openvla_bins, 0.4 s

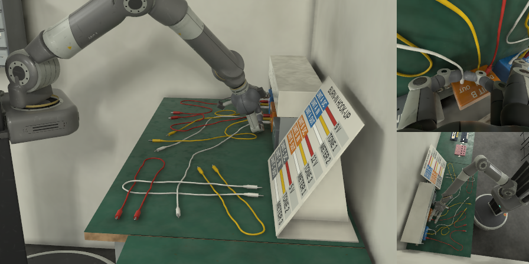R 219 -29 1619, 46 64 62, 9 -72 69, 0, tips 0 -13 157, 30 113 167, 0 10 160, -30 124 157. Base. Camera 560, 0 -94 -35

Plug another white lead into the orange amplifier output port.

137 128 126 128 128 128 1 128 128 128 128 128 128 128 128 128 128 128 128 128 128 128
